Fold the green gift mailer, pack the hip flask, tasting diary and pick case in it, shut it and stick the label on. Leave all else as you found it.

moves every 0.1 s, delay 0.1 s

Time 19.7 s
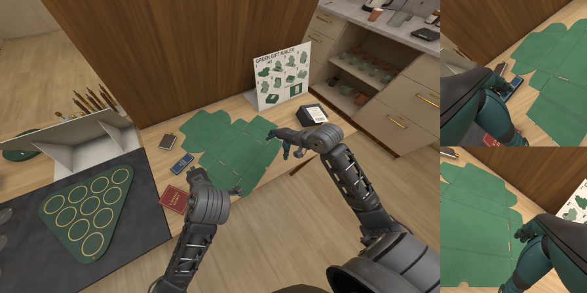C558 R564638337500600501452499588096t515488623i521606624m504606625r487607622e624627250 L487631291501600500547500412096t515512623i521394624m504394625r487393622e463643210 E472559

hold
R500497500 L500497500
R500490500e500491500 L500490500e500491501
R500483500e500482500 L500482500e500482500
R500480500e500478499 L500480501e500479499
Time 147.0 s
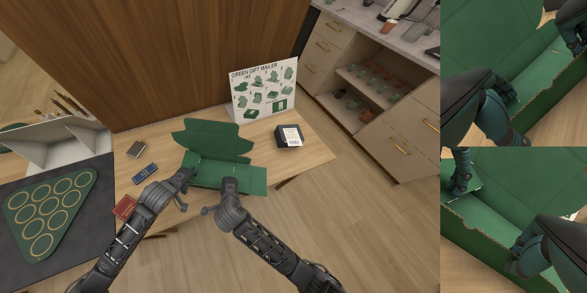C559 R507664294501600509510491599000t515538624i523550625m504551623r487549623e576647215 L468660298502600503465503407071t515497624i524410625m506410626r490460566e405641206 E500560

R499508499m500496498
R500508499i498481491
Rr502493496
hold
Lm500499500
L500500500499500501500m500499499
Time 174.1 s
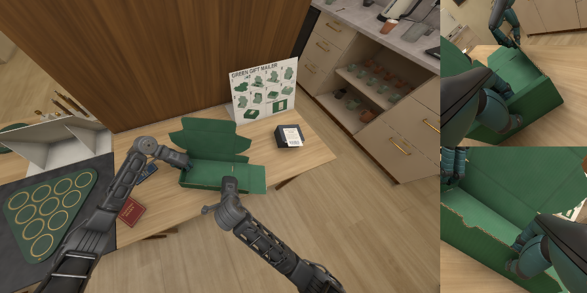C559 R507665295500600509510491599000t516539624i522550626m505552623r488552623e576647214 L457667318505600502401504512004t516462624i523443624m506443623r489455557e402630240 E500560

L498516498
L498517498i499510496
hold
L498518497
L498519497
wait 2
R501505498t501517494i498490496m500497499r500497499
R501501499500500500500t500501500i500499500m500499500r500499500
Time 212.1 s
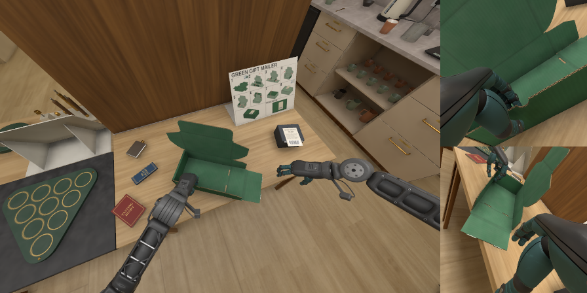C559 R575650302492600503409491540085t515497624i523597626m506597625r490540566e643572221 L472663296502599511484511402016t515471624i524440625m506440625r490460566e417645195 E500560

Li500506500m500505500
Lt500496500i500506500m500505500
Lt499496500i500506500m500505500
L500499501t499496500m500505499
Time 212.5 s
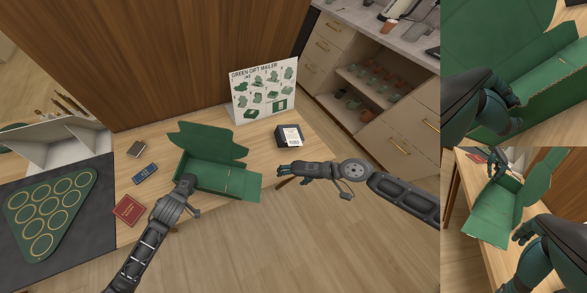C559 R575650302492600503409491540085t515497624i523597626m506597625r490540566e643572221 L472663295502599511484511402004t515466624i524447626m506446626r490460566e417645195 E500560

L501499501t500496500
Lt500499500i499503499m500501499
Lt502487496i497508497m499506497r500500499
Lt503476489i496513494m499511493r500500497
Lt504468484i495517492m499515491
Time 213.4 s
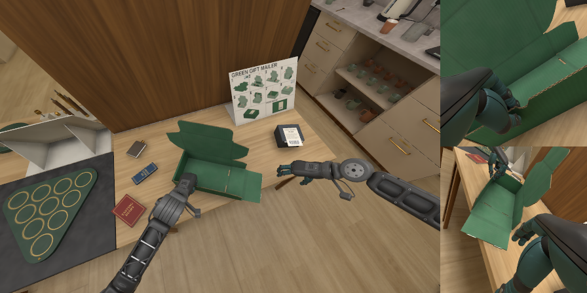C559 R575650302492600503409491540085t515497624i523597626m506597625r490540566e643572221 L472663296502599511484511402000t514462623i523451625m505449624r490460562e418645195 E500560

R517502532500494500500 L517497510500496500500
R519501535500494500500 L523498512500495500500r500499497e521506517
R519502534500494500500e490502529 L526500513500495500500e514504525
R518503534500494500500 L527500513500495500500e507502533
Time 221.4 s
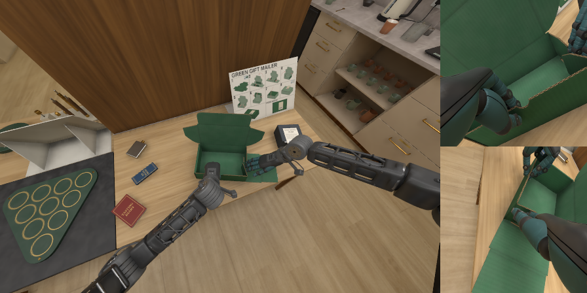C559 R554664316526597496405526515030t555604574i526643598m504654602r484645597e623574260 L496664309501599511502511401000t515463623i525452625m506450624r490457555e426645225 E500560

R474503495r498500500e488498513
R477502487i501501498r498500500
R486501487r499501499
hold
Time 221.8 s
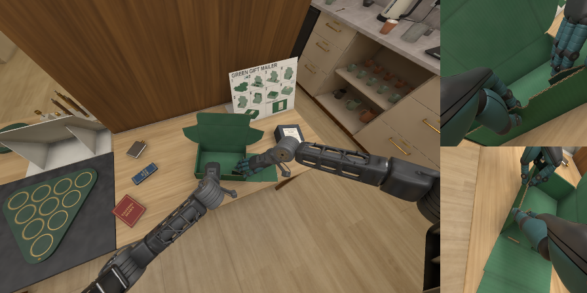C559 R545664313525597496405526515030t555604574i526643598m504654601r482645598e620574264 L496663309501599511502511401000t515463623i525452625m506450625r490457555e426645225 E500560

R500500498
hold
Ri501500500
hold
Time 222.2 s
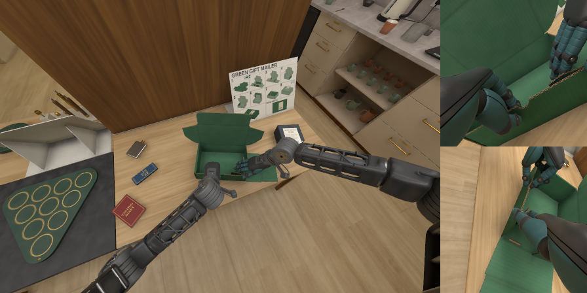C559 R544664313526597496405526515030t555604574i526643597m504654601r482645597e620574264 L496663309501599511502511401000t515463623i525452625m506450625r490457555e426645225 E500560

R502499499
R514490498
R528481497i502500500
R540482495
R545488493
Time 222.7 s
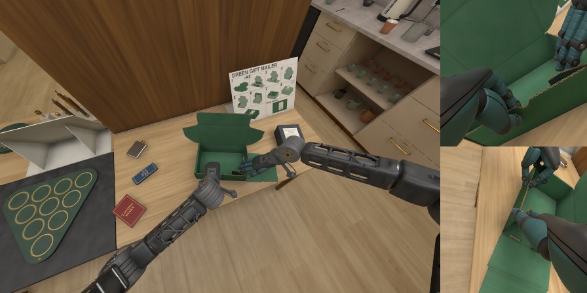C559 R550660312526597496405526515030t555604574i526643597m504654601r482645597e624572260 L496664309501599511502511401000t515463623i525452625m506450625r490457555e426645225 E500560

R547496493500500501500i500501499e521496470
R547502494500500504500i499501500 L499508498
R546512495501499508500 L500504500
R545522496501499511500 L500498502
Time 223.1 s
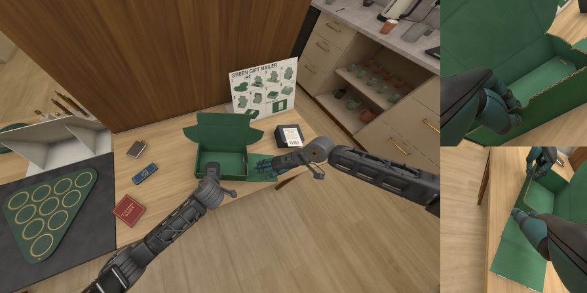C559 R570658310523597497404523515030t555604574i528644596m504654601r482645597e634571246 L496664309501599511502511401000t515463623i525452625m506450625r490457555e426645225 E500560

R545527497501500513500 L501493504
R544526498502500514500 L501489506
R545526499503499514500 L501487506e501497511
R543527498503499513500m500499500 L501487506t504469485m498515491e498495515
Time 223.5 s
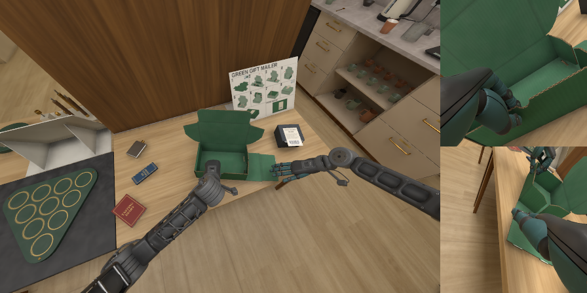C559 R589668309504600499401504515030t555604574i527644597m504654601r482645597e638576236 L496661310500599510502510401000t515463623i525452625m506450625r490457555e428645228 E500560

R533526499502499511500 L501487506e497495515
R521524500502499508500 L501487506e498495514
R507522500 Le499496508
R496520500 L500497501
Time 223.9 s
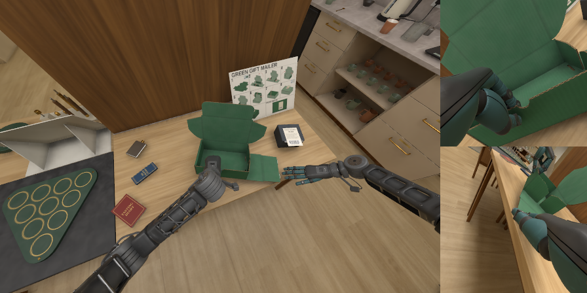C559 R604680309486599502402486513030t555604574i527644597m504653602r482645597e637583237 L497655313500599510502510401000t514463623i525452625m507450625r490457555e427642234 E500560

R484513500
R475504501
R471500502e498498506
R473500502
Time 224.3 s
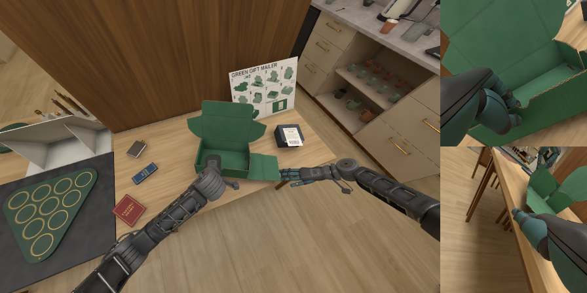C559 R597684309486599502402486513030t555604574i527644597m504653602r482645597e635585239 L497655313500599510502510401000t514463623i525452625m507450625r490457555e427642235 E500560

R483500502m500501500
R494500500
Rm500500501
hold
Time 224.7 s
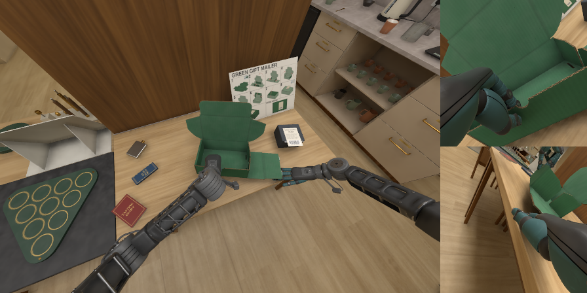C559 R590685309487599502402486513030t555604574i527644597m504654601r482645597e635585241 L497655313500599510502510401000t514463623i525452625m507450625r490457555e427642234 E500560

hold
hold
R502500500 L500509497
R503500500 L500517494
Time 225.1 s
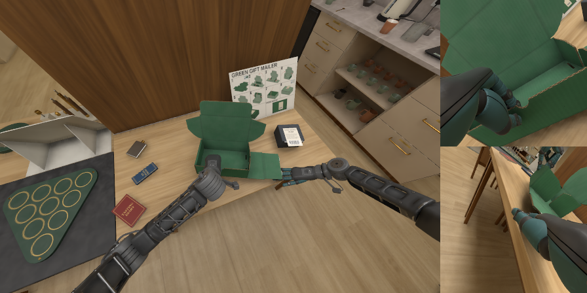C559 R590684309487599502402486513030t555604574i527644597m504653602r482645597e635585241 L497655313500599510502510401000t514463623i525452625m507450625r490457555e427642234 E500560

R503497499 L499520493
R501493500m500501498 L499519493t505469486i494515493m497516490
R498484504500500499500 L500517494
R496476506499500497500 L500514495
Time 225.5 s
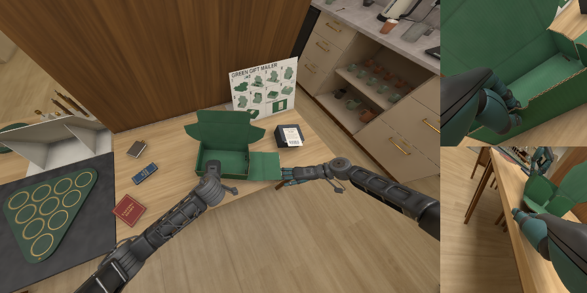C559 R591682309487599502402487513030t555604574i527644597m504653602r482645597e635584240 L497663310500599511502511401000t515463624i524452625m507450625r490457555e425643230 E500560

R493471506499500496500m500500499 L500510497
R491470505499500496500
R488470503499500497500m500500501 Lt505468485m498514492
R484470501499500497500m500501499e503486498
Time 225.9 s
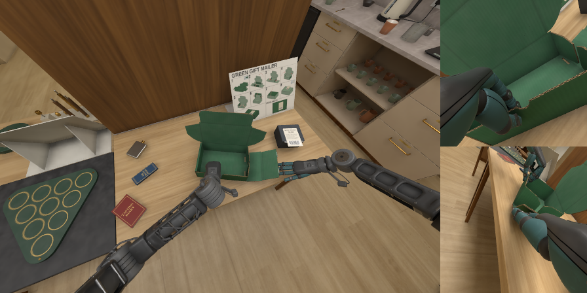C559 R588670312493600501401493513029t555604574i527644597m505652602r482645597e637579238 L497664310501599512502512401000t514463624i524452625m507450624r490457555e425644229 E500560

R482472500m500501499e502488499
R479473500500500498500m500502498e501491500 L499510497
R476476500499500497500m500502498e500490502
R474479500499500497500m500502497
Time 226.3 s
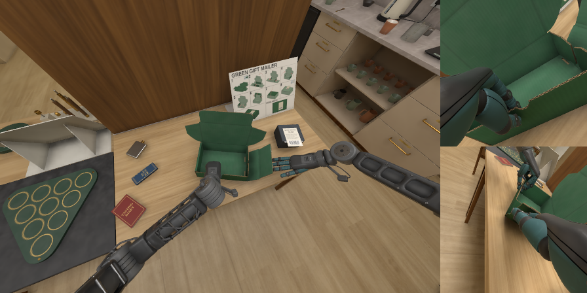C559 R579658312497600501401497513029t555604574i527644597m504652604r482645597e638574238 L497664310501599512502512401000t514463624i524452625m505450625r490457555e425644229 E500560

R472482501500500498500m500502497
R470484501500500498500m500503496
R469487501499500497500m500502498
R470490500499500497500
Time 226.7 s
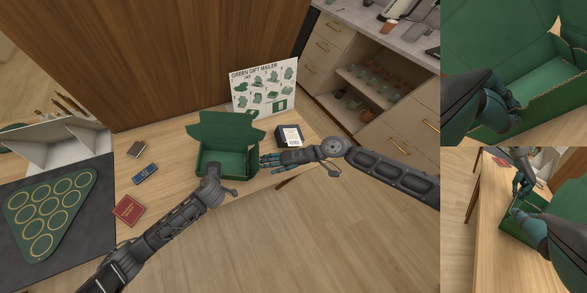C559 R567650313502600500401502514030t555604574i527644597m504653602r482645597e636571241 L497664310501599512502512401000t514463624i524452625m505450625r490457555e425644229 E500560

R481495499
Rm501502498
R500500499
hold
Rt501500500i500501498m500500501
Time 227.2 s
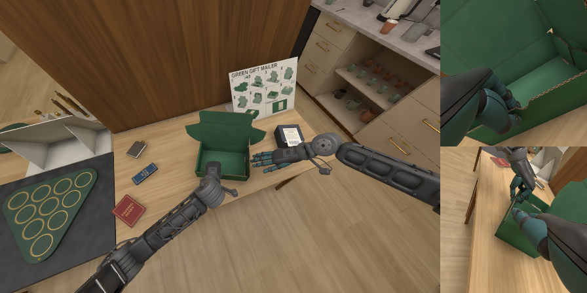C559 R561648313504600499401504514030t555604574i527644597m505654601r482645597e634570245 L497664310501599512502512401000t514463624i524452625m505450625r490457555e425644229 E500560

Rt511492504i499497504m500497503r501499502
Rt523467521i498485515m500488511r501481515
Rt513438538i498472522m501473519r504429520
Rt479415545i498470520m502463518r507402486
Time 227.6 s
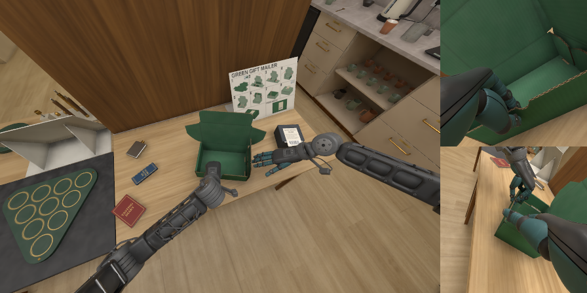C559 R561648313503600499401503514045t576574594i525629611m505640614r483617616e634570245 L497664310501599512502512401000t514463624i524452625m505450625r490457555e425644229 E500560

Rt441414530i499481511m502471511r507423451
Rt450446512i499488505m501484504
Rt467472498m500489501
Rt487490497m500491501r500500494
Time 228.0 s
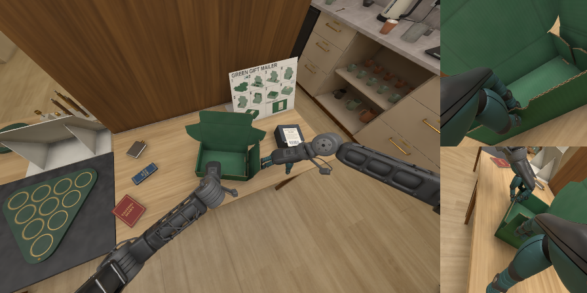C559 R561648313503600499401503514096t524495625i524608623m507611625r490540569e634570245 L497664310501599512502512401000t514463624i524452625m505450625r490457555e425644229 E500560

Rm500493500
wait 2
Rm500501500
Rm500502500
Rm500503500
Rm500503500
Rm500503500
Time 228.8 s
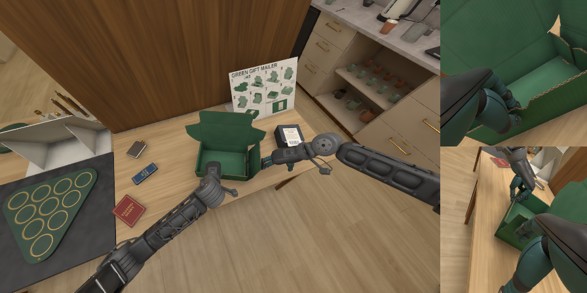C559 R561648313503600499401503514096t515488623i524606624m506605626r490540566e634570245 L497664310501599512502512401000t514463624i524452625m505450625r490457555e425644229 E500560

hold
Rm500502500
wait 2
Rm499501499
hold
Rt500502501i500499501m500500499
R496501501501500505500t500517501i500483501m500488500
R491501506502499512500i500484501m501487500
R488502509502499516500i500488500m500487500
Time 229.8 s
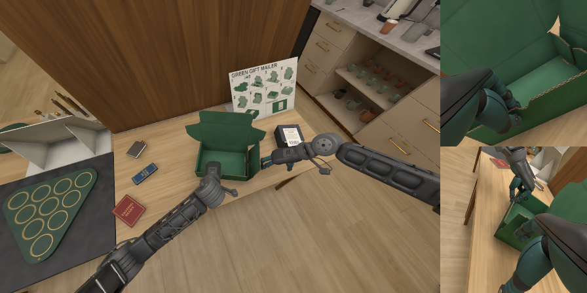C559 R560648314500600500401500514095t515493624i524601625m506603625r490540566e634571245 L497664310501599512502512401000t514463624i524452625m505450625r490457555e425644229 E500560

R486502510502500518500t500511500i500489500m500488500
R486503509502500518500t500515500i500487500m500488500e497512503
R487503509503500518500t500515500i500488500m500488500
R487502508502500515500t500511500i500488500m500488500
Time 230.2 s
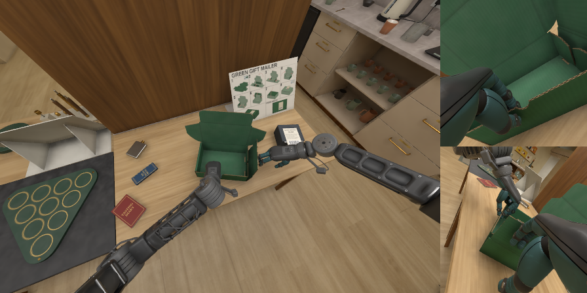C559 R553648319472596503405472512052t515515624i524579625m506583625r490540566e633578247 L497663310501599512502512401000t514463624i524452625m505450625r490457555e425644229 E500560

R486501505501500510500t500507500i500495500m500488500e495517503
R485500503501500505500t500501500i500495500m500495500e496513502
R485500500t500502500i500497500m500496500
R485498500t500503500i500496500m500499500r500500499
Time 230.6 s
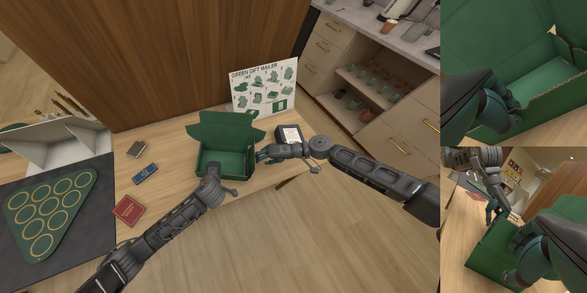C559 R546648321460591505409459511034t515522624i524571625m506571625r490540566e631583248 L497663310501599512502512401000t514463624i524452625m505450625r490457555e425644229 E500560

R485498500t501512498i499493499m500495499r500500497
R485500500t502520495i499490498m500492498
R484503500t500498500i500502500m500501501r500500501
R485506500m500505502
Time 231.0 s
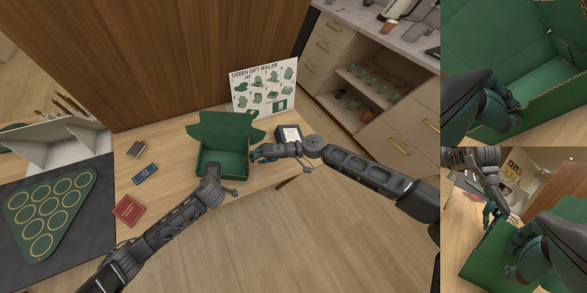C559 R540648322460591505409459511016t516534623i523564625m506565624r490541564e629584250 L497663310501599512502512401000t514463624i524452625m505450625r490457555e425644229 E500560

R486508500m500508503
R488510500m500507502
R489513500m500506501
R492515499
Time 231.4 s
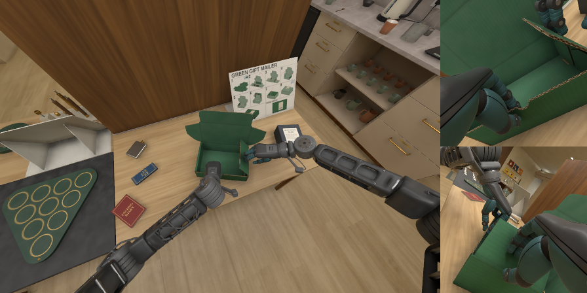C559 R534651322460591505409459511029t515525624i523568625m506569626r490541566e626587254 L497663310501599512502512401000t514463624i524452625m505450625r490457555e425644229 E500560

R495515499i500502500
R496514499499500496500i500501500
R496513501499499490500
R496511503498498485500i500499500m500500501
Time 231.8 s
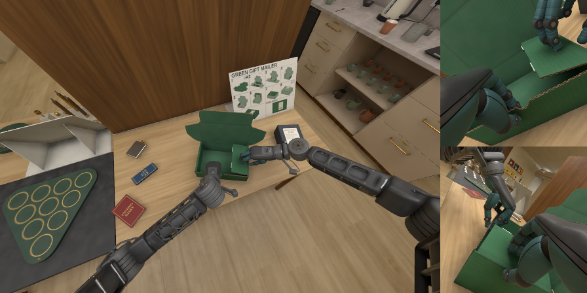C559 R532656323461592504409461511032t515525624i524570625m506572625r490541566e624588255 L497663310501599512502512401000t514463624i524452625m505450625r490457555e425644229 E500560

R496510503498498482500
R496511502498498481500m500498500
R496511502498499482500
R498511501498500482500m500498499
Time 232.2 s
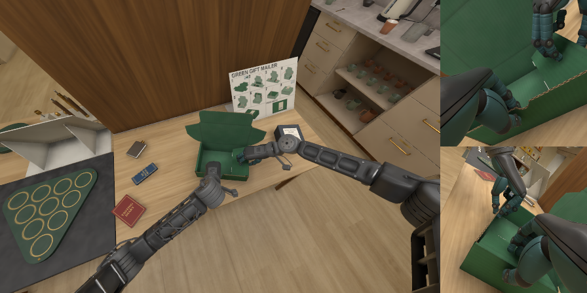C559 R531660324484599502402484509031t515525624i524569625m506572626r490541566e619581264 L497663310501599512502512401000t514463624i524452625m505450625r490457555e425644229 E500560

R499511499498500481500m500497500
R499512499498500481500
R499513498498500481500
R500513498498500482500m500498500
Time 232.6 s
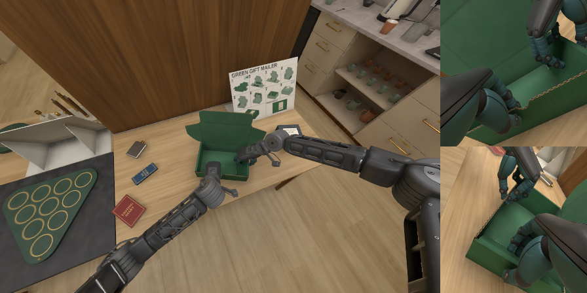C559 R531664325511599499401511509030t515524624i524569625m506570626r490541566e609574273 L497663310501599512502512401000t514463624i524452625m505450625r490457555e425644229 E500560

R500513499498500483500e468488519
R500510499499500487500i500500501e476491513
hold
R503504497
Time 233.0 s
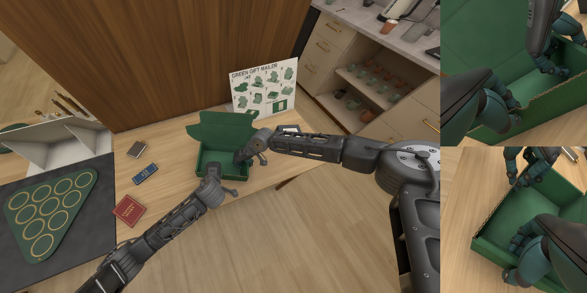C559 R531669325535594497407535509031t515524624i524570626m507570626r490541566e598569280 L497664310501599512502512401000t514463624i524452625m505450625r490457555e425644229 E500560

Rm499497499
R503503497499500499500t500499500i500497499
Rt500507499i500494499m500495499r500500499
R503503498m500495499r500500498
